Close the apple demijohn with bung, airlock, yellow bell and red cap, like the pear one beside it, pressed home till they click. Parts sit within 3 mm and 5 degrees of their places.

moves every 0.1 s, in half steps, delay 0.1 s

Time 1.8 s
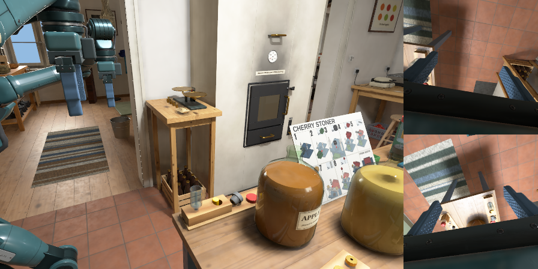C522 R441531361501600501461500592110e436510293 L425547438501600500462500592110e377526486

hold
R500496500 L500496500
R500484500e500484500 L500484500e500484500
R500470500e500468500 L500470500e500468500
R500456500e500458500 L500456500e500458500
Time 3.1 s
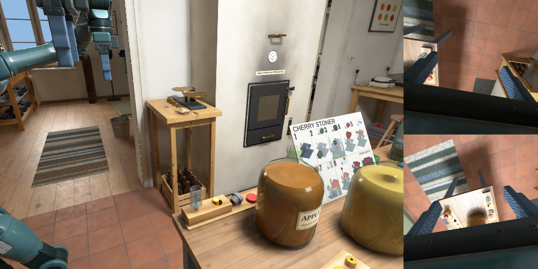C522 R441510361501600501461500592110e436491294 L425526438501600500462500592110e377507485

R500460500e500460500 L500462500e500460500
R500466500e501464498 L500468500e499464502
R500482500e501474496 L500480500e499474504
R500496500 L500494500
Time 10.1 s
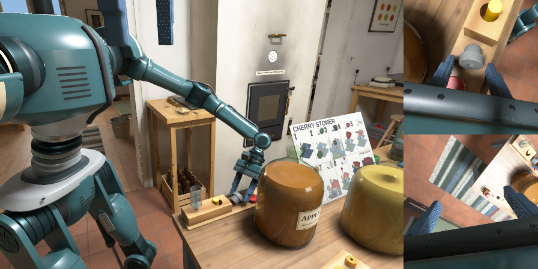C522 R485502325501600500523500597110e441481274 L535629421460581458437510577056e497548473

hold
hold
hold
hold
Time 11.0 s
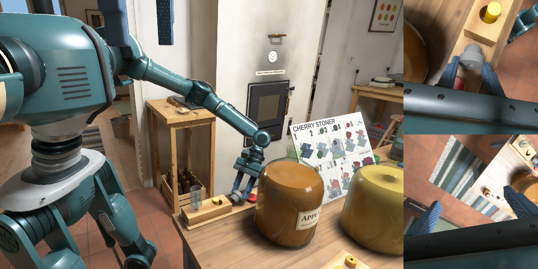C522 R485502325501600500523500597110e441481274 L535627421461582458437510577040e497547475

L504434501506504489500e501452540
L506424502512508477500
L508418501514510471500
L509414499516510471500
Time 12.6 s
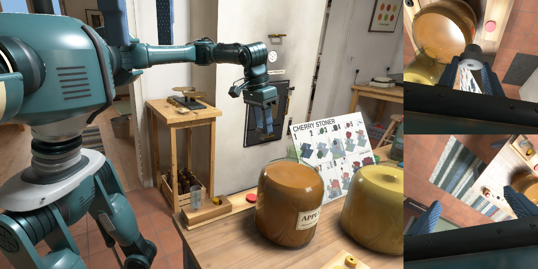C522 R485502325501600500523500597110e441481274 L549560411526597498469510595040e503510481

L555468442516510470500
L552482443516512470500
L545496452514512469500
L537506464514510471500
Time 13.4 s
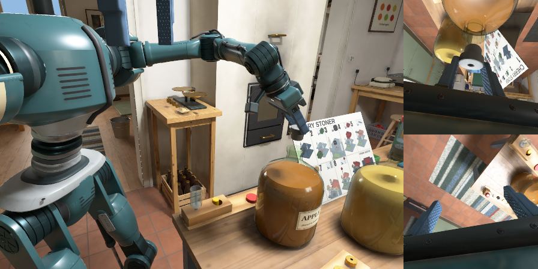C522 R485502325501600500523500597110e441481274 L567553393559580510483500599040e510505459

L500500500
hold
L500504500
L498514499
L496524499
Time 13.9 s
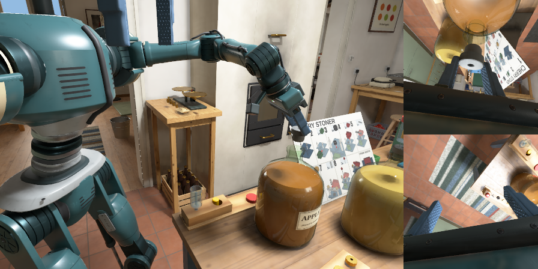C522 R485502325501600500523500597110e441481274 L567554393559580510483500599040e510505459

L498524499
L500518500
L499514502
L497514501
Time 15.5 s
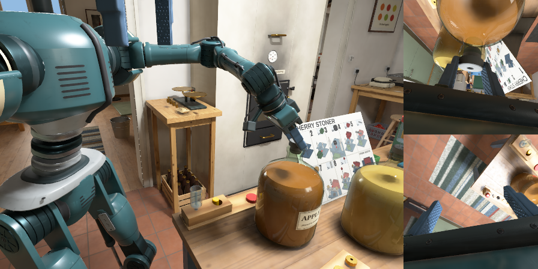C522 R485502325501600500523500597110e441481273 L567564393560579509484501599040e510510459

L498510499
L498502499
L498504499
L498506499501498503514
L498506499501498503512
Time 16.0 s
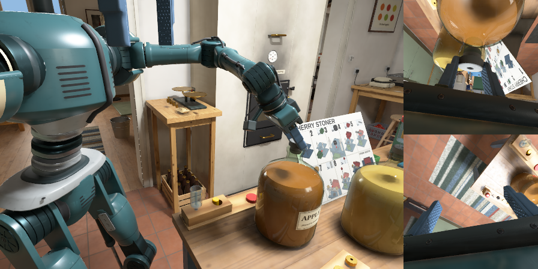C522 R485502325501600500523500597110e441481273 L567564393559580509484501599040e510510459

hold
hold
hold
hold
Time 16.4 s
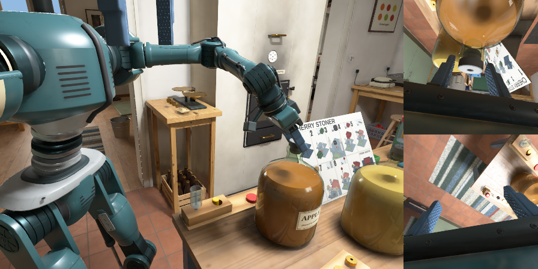C522 R485502325501600500523500597110e441481273 L566565393559580510484500599054e510510458

hold
hold
L500482500500508513500
L502466501503516524500
L502462501501520528500
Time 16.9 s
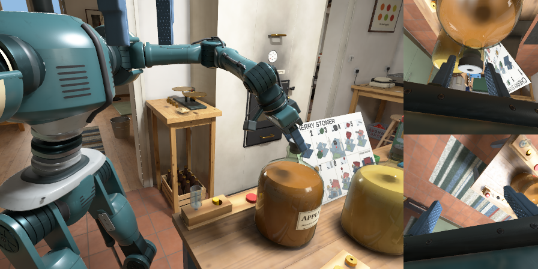C522 R485502325501600500523500597110e441481273 L566563393556582509486499599052e510509459

L498472499501520528461
L497484501501520528500
L498494499501520530500
L498500499503520530500
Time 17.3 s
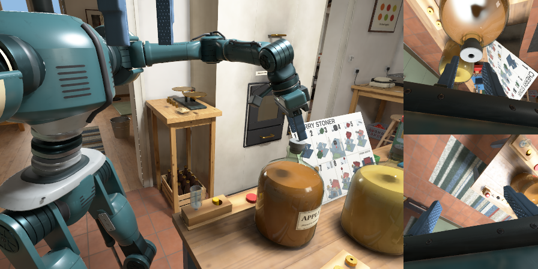C522 R485502325501600500523500597110e441481273 L566557393539592503501497600037e510506458

L498504499503520528500
L498506499501520528500
L500508500501520528500
L500508500503520528500
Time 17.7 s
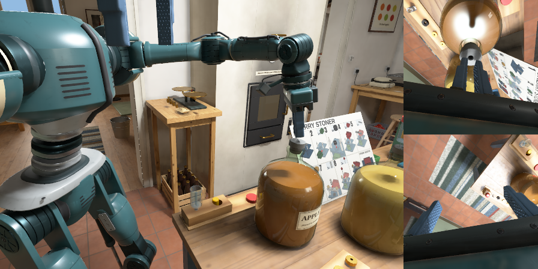C522 R485502325501600500523500597110e441481273 L566557393518598500517497599013e511507453

L500510500504520527500
L500510500501512515500
L500512500
L497512501
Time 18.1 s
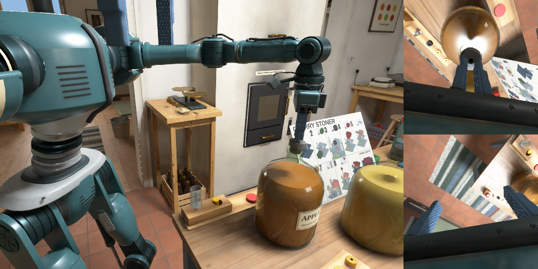C522 R485502325501600500523500597110e441481273 L566559393500600500530500595013e511509445

L498512499500500500500
L498512499
L498514499
L502516501
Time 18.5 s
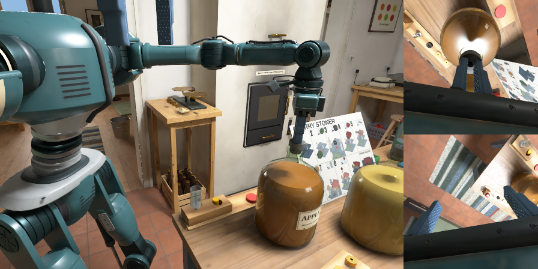C522 R485502325501600500523500597110e441481273 L565561393500600500530500595013e511510445

L502520501
L502522501
L502526501
hold
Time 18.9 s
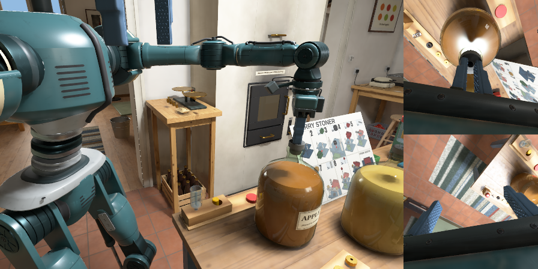C522 R485502325501600500523500597110e441481273 L565562393500600500530500595013e511511445

hold
L502528501
L502530501
L502530501
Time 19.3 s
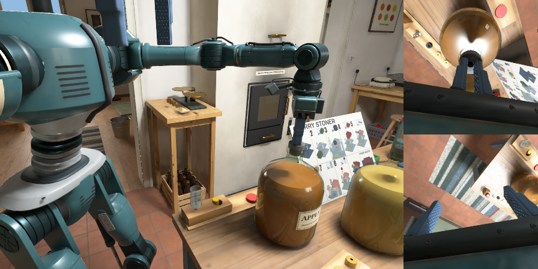C522 R485502325501600500523500597110e441481273 L565563393500600500530500595013e511511445

L502532501
L502534501
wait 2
L502518501
L500500500
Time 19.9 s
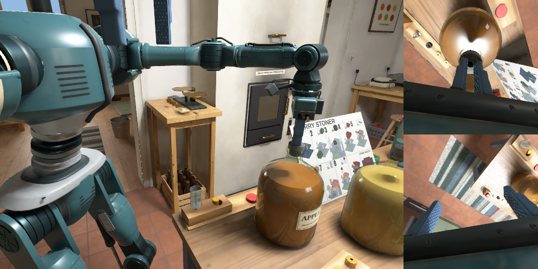C522 R484502325501600500523500597110e441481273 L565563393501600499530501595013e511511445

L489482501e500484513
L472462503e498472531
L439460507
L410472511500500500540
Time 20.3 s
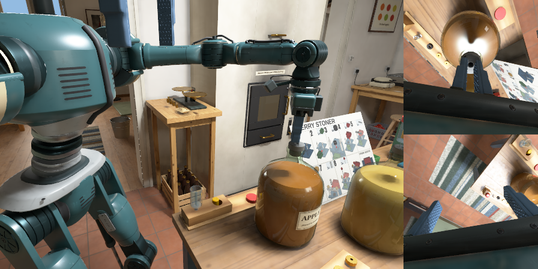C522 R485502325501600500523500597110e441481274 L562560393500600500530500595013e511509448

L397488512500500500540
L393500513499500502540
L391510513499500502535e488500557
L393518513
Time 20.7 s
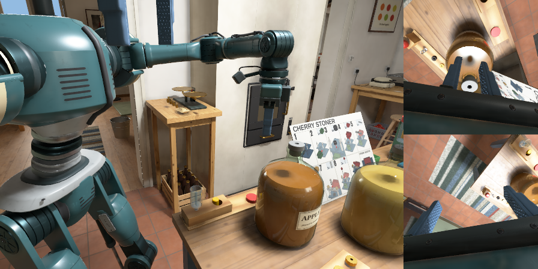C522 R485502325501600500523500597110e441481274 L542556395501600500530500595036e509507463

L395528512
L398538511
L401550512
L408560512
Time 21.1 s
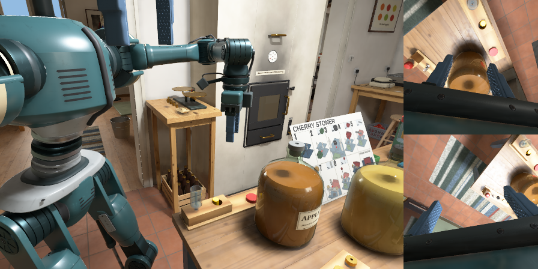C522 R485502325501600500523500597110e441482274 L520562398501600500530500595062e506509472

L421572510
L432582507e497536501
L452592505e498538499
L467596504
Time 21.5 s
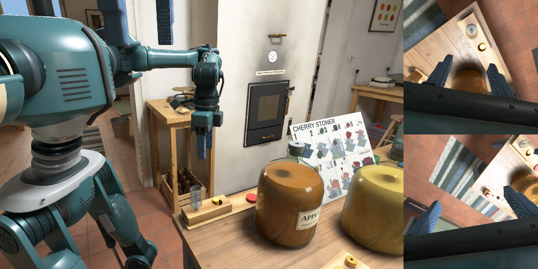C522 R485502325501600500523500597110e441481274 L502577400501600500530500595062e505516475

L482588503
L494572500
L498552499
L499532502
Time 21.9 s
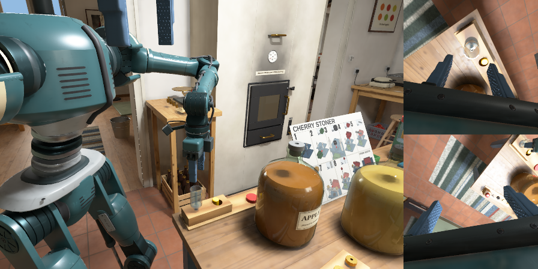C522 R485502325501600500523500597110e441481274 L498595400500600500530500595062e505526474

L502514501
L500506500
hold
hold
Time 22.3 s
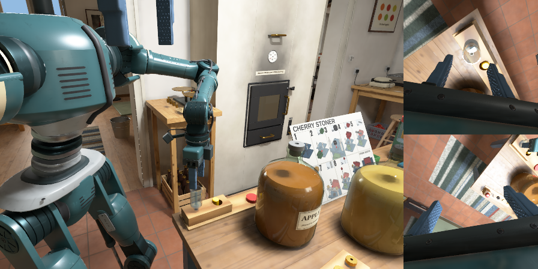C522 R485502325501600500523500597110e441481274 L498600400500600500530500595062e504528474

L497514501
L497532503
L497550503
L497558503
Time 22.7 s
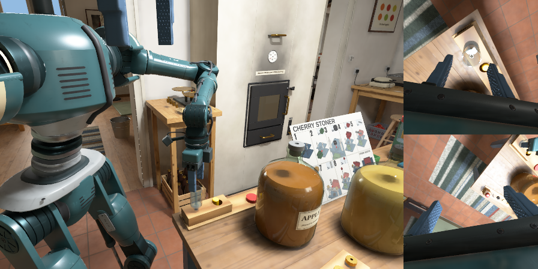C522 R485502325501600500523500597110e441481274 L498603401500600500530500595062e504530474

L497552501e496522492
L499538502500500500490e499512491
L500522500
L500510500
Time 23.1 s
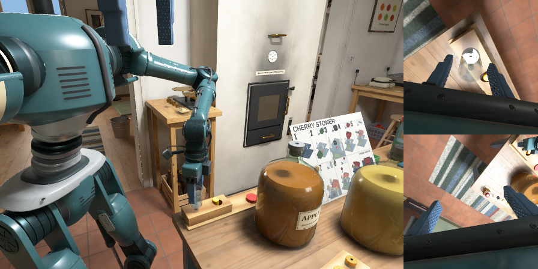C522 R485502325501600500523500597110e441481274 L497613401500600500530500595057e503535472

hold
hold
L500500500500500500476
hold
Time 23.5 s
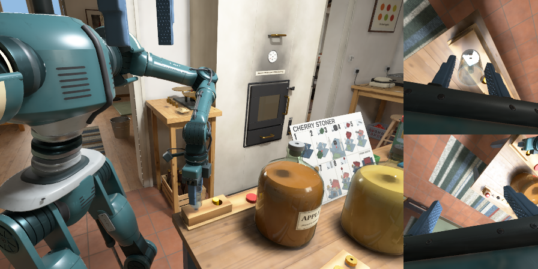C522 R485502325501600500523500597110e441481274 L497615401500600500530500595052e503535472

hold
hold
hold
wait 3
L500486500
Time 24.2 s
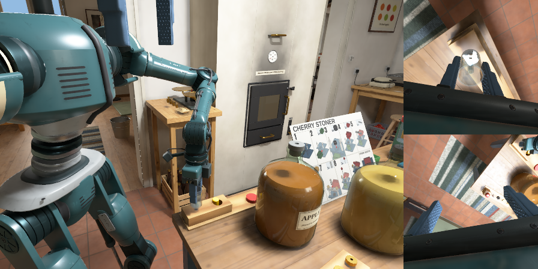C522 R485502325501600500523500597110e441481274 L497615401500600500530500595036e503535472

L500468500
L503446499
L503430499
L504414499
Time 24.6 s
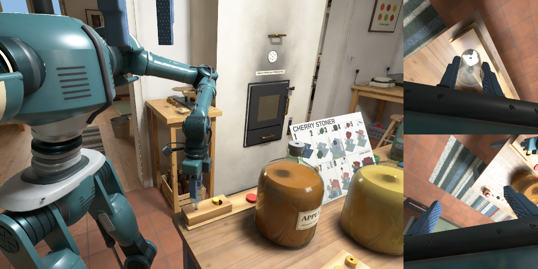C522 R485502325501600500523500597110e441481274 L497608401500600500530500595037e504532473

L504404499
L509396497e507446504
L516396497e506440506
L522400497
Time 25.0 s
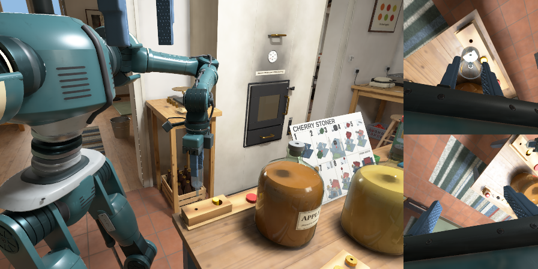C522 R485502325501600500523500597110e441481274 L498588401500600500530500595036e505522475

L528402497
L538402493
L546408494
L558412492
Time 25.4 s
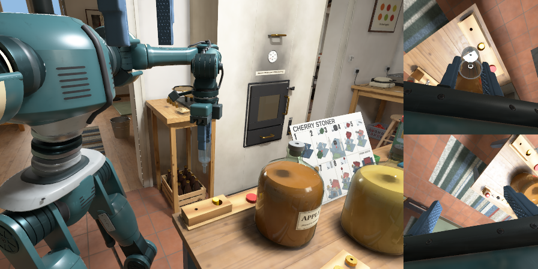C522 R485502325501600500523500597110e441481274 L504567400500600500530500595036e505512476

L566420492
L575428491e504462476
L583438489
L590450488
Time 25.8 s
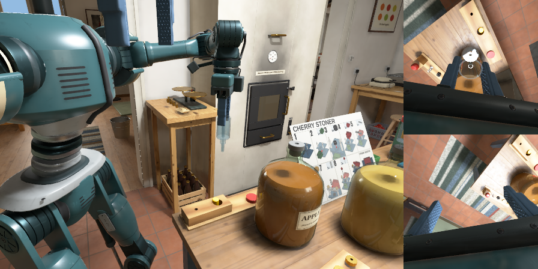C522 R485502325501600500523500597110e441481274 L518549398500600500530500595036e506504472

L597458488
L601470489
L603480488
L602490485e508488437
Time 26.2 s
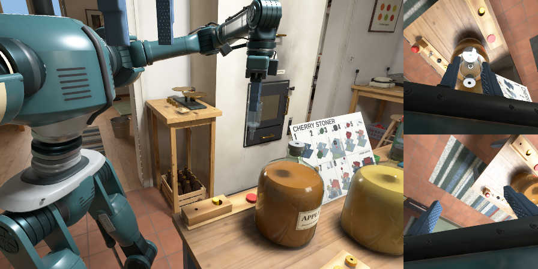C522 R485502325501600500523500597110e441481274 L538540396499600500530500595036e508500464

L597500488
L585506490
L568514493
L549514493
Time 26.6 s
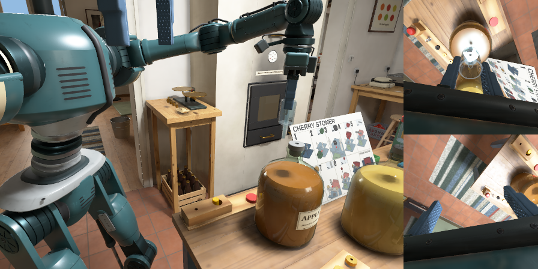C522 R485502325501600500523500597110e441481274 L558538393499600500530501595036e510499449

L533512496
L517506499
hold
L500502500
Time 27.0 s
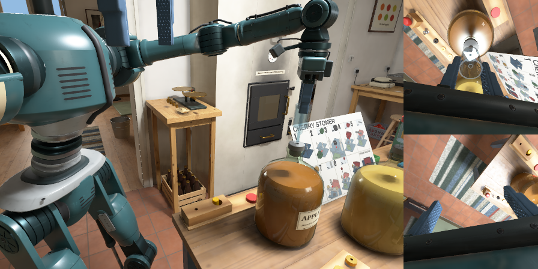C522 R485502325501600500523500597110e441481274 L565540393499600500530500595036e510500441

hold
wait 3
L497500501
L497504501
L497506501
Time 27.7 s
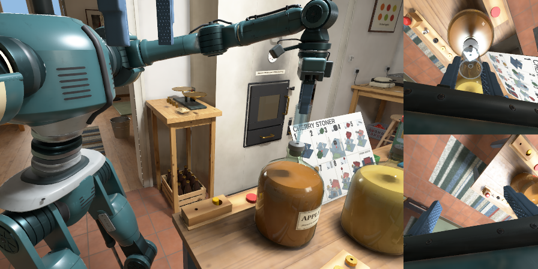C522 R485502325501600500523500597110e441481274 L565541393500600500530500595036e510500442

L500508500
L500510500
L500516500
L500522500
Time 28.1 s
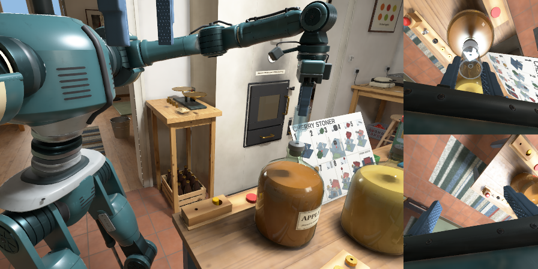C522 R485502325501600500523500597110e441481274 L565542393500600500530500595036e510501443

L500524500
L500524500
L500522500
L500518500
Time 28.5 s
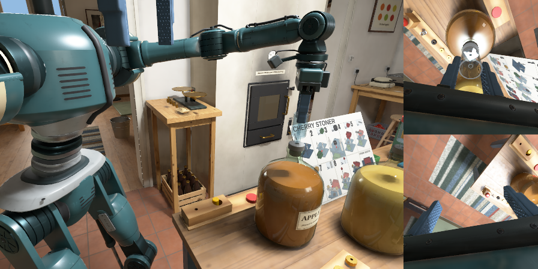C522 R485502325501600500523500597110e441481274 L565547393500600500530500595036e510503444

L500518500
L500522500
hold
hold
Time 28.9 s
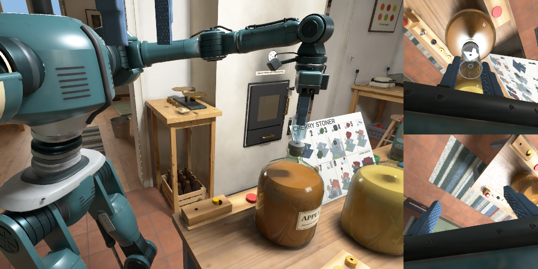C522 R485502325501600500523500597110e441481274 L565548393500600500530500595036e510504444

L500512500
L500502500
L500498500
L500496500
L500494500
hold
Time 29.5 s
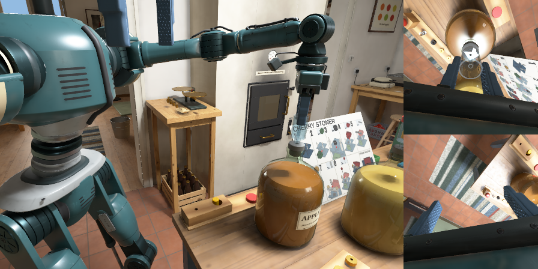C522 R485502325501600500523500597110e441481274 L565548393500600500530500595036e510504444

hold
L498498499501500498516
L498500499
L500500500500500500500
hold
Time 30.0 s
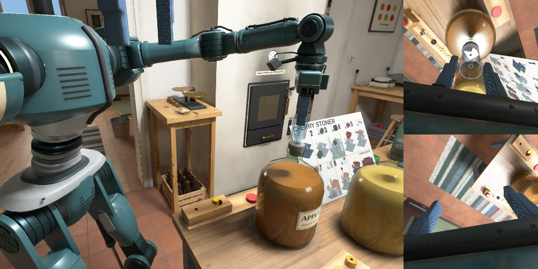C522 R485502325501600500523500597110e441481274 L565548393500600500530500595049e510504444

hold
hold
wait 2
L500486500e499486497
L497468501
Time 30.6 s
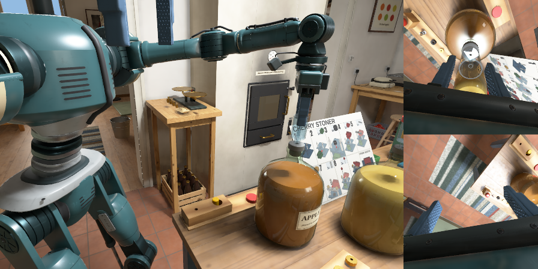C522 R485502325501600500523500597110e441481274 L565548393500600500530500595052e510504444

L491456503
L477456507
L450464517
L424476528500500500496
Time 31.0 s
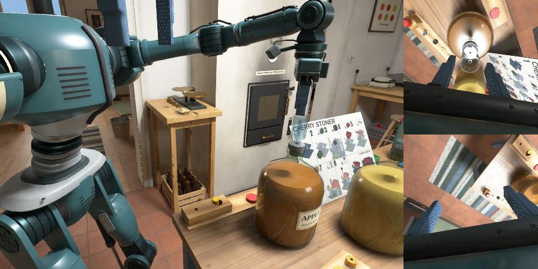C522 R485502325501600500523500597110e441481274 L562540393500600500530500595052e510499446

L407494533e490498594
L403514533e486504588
L403534531e485516579
L408550531e483522572
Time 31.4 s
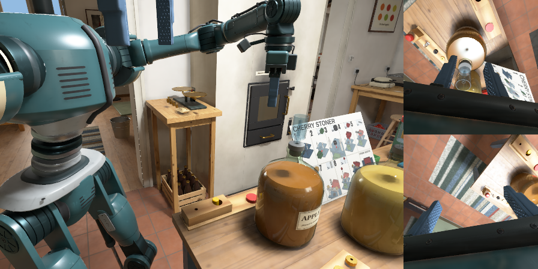C522 R485502325501600500523500597110e441481274 L545538400501600500530500595048e508499464

L417562529e484530560
L426574526e486536550
L436586521e488538538
L448590517
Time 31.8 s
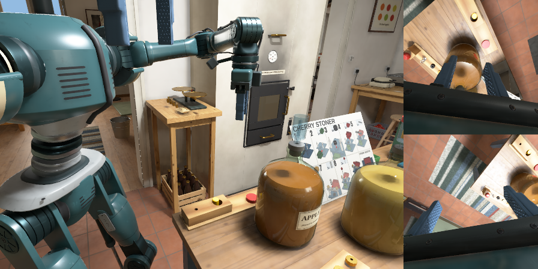C522 R485502325501600500523500597110e441481274 L527551406501600500530500595048e504505477

L458596513
L465600512499500502500
L473602510
L479604508
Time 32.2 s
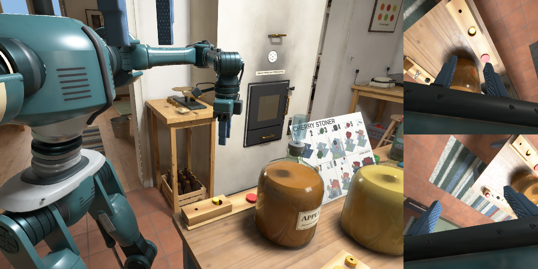C522 R485502325501600500523500597110e441481274 L517571409501600500530500595048e502514483

L484602505e496542501
L488604504e497538497
L492602504
L493598502
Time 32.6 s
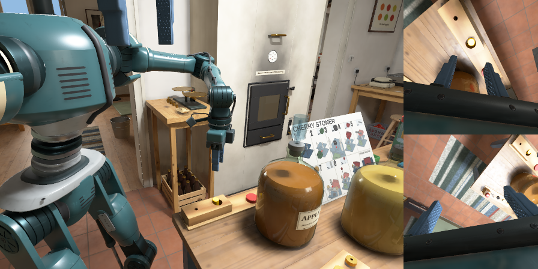C522 R485502325501600500523500597110e441481274 L514594410500600500530500595048e501523483

L496584501
L499568502
L499548502
L499532502
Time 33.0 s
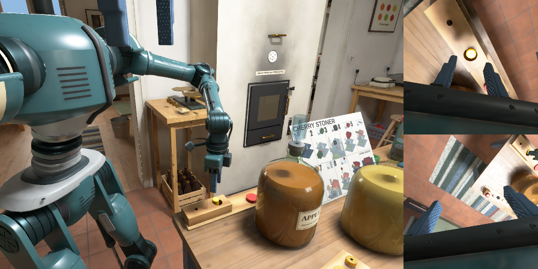C522 R485502325501600500523500597110e441481274 L513612410500600500530500595048e500532480

L500516500
hold
hold
hold
L502512501
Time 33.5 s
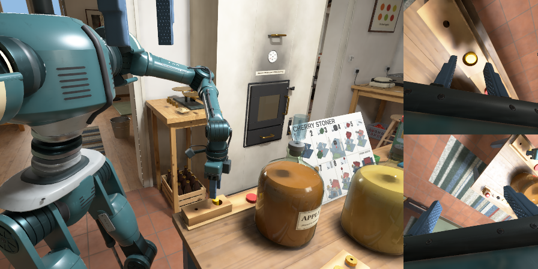C522 R485502325501600500523500597110e441481274 L513617410500600500530500595048e500535480

L504526501
L502534501
L501532498500500500489e502510488
L500520500
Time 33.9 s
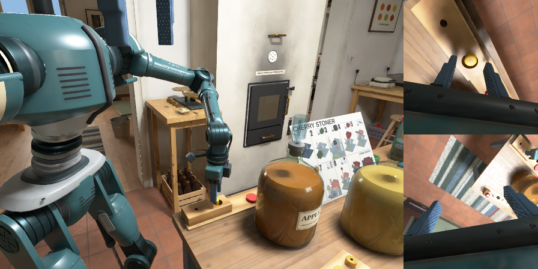C522 R485502325501600500523500597110e441481274 L514621410500600500530500595048e500537479

L502508501
hold
hold
L500500500500500500476
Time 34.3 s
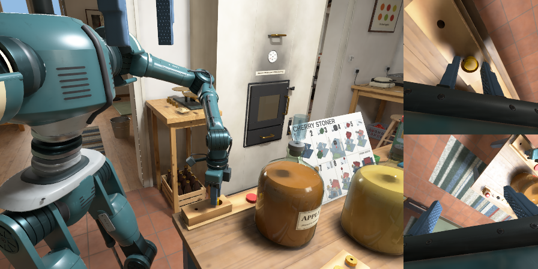C522 R485502325501600500523500597110e441481274 L514624410500600500530500595037e500537478

hold
hold
hold
hold
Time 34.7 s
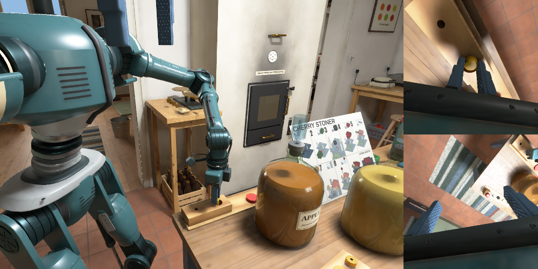C522 R485502325501600500523500597110e441481274 L514624410500600500530500595022e500537478

hold
L500484500
L500466500
L501444498
L500428500
